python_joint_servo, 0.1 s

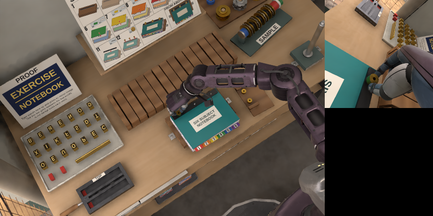R joints 78 25 -96 66 109 -45 -43, 582 -29 87, 0 -1 -100, 31 95 -1, 4, tips 13 28 104, 14 51 105, 5 38 59, -9 35 52, -18 34 47. Torso joints 688. Base. Camera 140 264 1413, 34 -18 -92, -64 -76 -9
arm.servo_j([1.361, 0.441, -1.678, 1.144, 1.909, -0.791, -0.758])
arm.gripper.move(0.004)
arm.move_thumb(0.013, 0.028, 0.104)
arm.move_index(0.014, 0.051, 0.105)
arm.move_middle(0.005, 0.038, 0.059)
arm.move_ring(-0.009, 0.035, 0.052)
arm.move_little(-0.018, 0.034, 0.047)
torso.move(0.688)
base.move(0.000, 0.000, 0.000)

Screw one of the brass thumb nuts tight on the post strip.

arm.servo_j([1.362, 0.441, -1.679, 1.147, 1.908, -0.790, -0.754])
arm.gripper.move(0.011)
arm.move_thumb(0.016, 0.023, 0.104)
arm.move_index(0.012, 0.056, 0.105)
arm.move_middle(0.005, 0.038, 0.058)
arm.move_little(-0.017, 0.034, 0.047)
